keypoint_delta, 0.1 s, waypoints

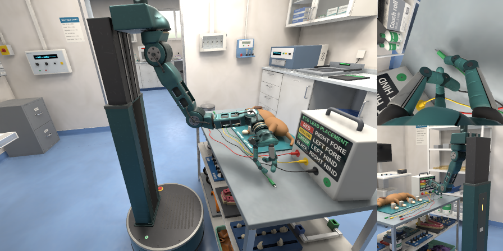R 304 464 553, 8 83 -55, -12 56 82, 27, tips 0 29 107, 16 9 153, -15 9 153. Base. Camera 518, -2 42 91, 100 5 0

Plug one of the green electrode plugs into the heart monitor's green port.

R502523483501495495499501501i500500500m500500500 B501500500
